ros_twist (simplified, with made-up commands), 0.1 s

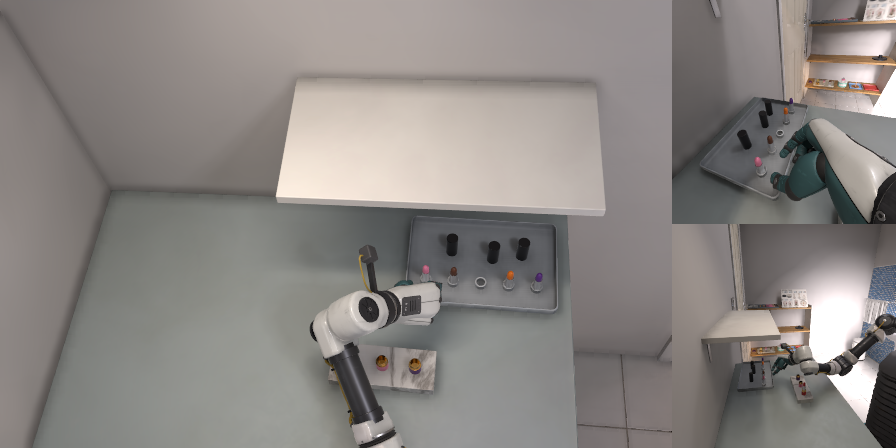R 562 -544 97, 54 -32 -78, -51 -86 0, 13, tips 15 26 124, 15 66 126, 6 43 74, -10 40 66, -21 39 60. Base. Camera -42 -217 1438, 51 -15 -85, -43 -90 -10

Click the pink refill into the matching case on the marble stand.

twist: {linear: {x: 0.041, y: -0.042, z: -0.059}, angular: {x: 0.00, y: -0.03, z: -0.16}}
gripper: {position: 0.013}
thumb: {thumb_x: 0.000, thumb_y: 0.000, thumb_z: 0.000}
index: {index_x: 0.000, index_y: 0.000, index_z: 0.000}
middle: {middle_x: 0.000, middle_y: 0.000, middle_z: 0.000}
ring: {ring_x: 0.000, ring_y: 0.000, ring_z: 0.000}
little: {little_x: 0.000, little_y: 0.000, little_z: 0.000}
cmd_vel: {linear: {x: 0.000, y: 0.000}, angular: {z: 0.00}}
